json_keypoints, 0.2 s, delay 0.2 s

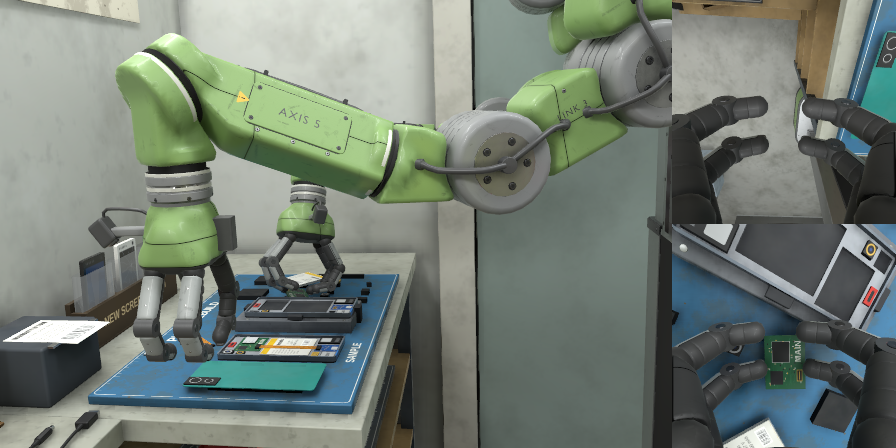R 467 -113 30, 5 36 -93, 86 46 23, 22, tips 18 -21 130, 18 17 129, -18 24 131, -18 -23 131. L 456 334 110, 0 0 -100, 2 -100 0, 25, tips 18 21 130, 18 -20 131, -18 -20 130, -18 21 131. Base. Camera 195 910 349, 19 -96 -19, -98 -19 -5
{"right": {"points": [460.8, -156.3, 142.0, 449.2, -122.7, 25.4, 485.5, -103.0, 35.2], "thumb": [18.4, -21.5, 129.6], "index": [18.4, 16.9, 128.7], "middle": [-18.4, 23.5, 130.7], "ring": [-18.4, -22.6, 130.7]}, "left": {"points": [455.9, 334.0, 229.8, 456.8, 311.6, 109.8, 455.7, 356.4, 109.7], "thumb": [18.4, 20.8, 130.5], "index": [18.4, -20.1, 130.5], "middle": [-18.4, -20.4, 130.4], "ring": [-18.4, 20.6, 130.5]}, "base": [0.0, 0.0, 0.000]}

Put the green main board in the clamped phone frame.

{"right": {"points": [463.7, -136.8, 171.1, 456.1, -122.4, 50.0, 484.1, -88.4, 60.8], "thumb": [18.4, -20.5, 130.5], "index": [18.4, 20.9, 130.7], "middle": [-18.4, 19.5, 130.8], "ring": [-18.4, -19.7, 130.8]}, "left": {"points": [455.8, 333.9, 229.9, 456.7, 311.6, 109.9, 455.6, 356.1, 109.8], "thumb": [18.4, 19.9, 130.8], "index": [18.4, -20.2, 130.3], "middle": [-18.4, -20.8, 130.3], "ring": [-18.4, 20.5, 130.4]}}
